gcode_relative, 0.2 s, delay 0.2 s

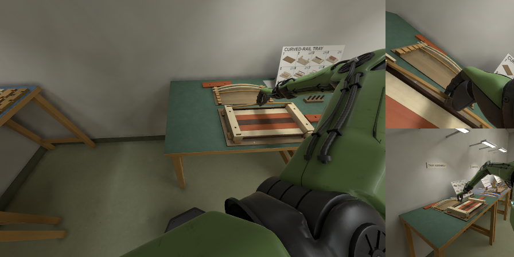R 514 -635 72, 8 -7 -99, 94 -33 10, 3, tips 15 38 124, 24 56 126, 6 56 126, -10 38 58. Base. Head -23 52. Camera 119 -30 582, 57 -24 -78, -39 -92 0

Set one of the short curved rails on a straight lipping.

G91 G1 X-0.9 Y0.7 Z-1.6 A0.4 B-0.1 C-0.6 S0.0
